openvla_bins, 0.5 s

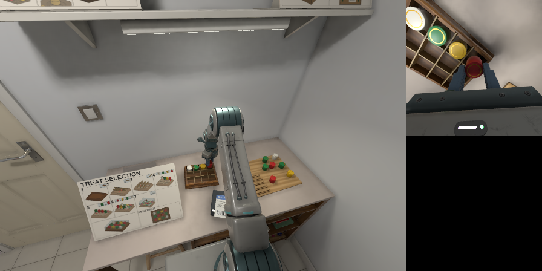R 43 170 1003, 0 77 64, 60 -51 61, 34. Base. Head -14 40. Camera 855, 0 -77 -64

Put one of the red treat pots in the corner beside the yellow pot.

128 144 140 128 128 128 55 128 128 128 128 128
